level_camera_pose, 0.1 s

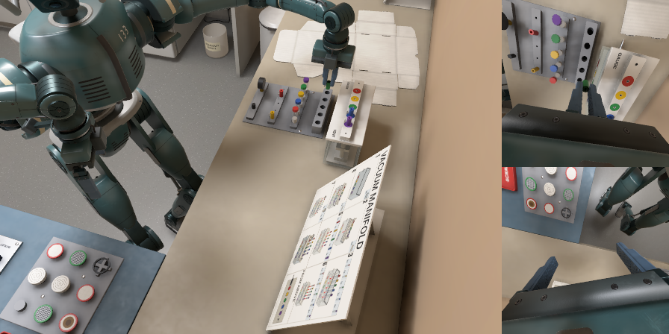R -355 684 529, -1 100 -1, -15 1 99, 110. L 199 819 949, -2 100 0, 95 2 -32, 12. Base. Camera 992, -3 79 61, 100 4 0
R411671382499600499485501599110 L550705487498600500595502468012 B500500500

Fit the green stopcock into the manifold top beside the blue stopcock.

L558702478500600500595500468000
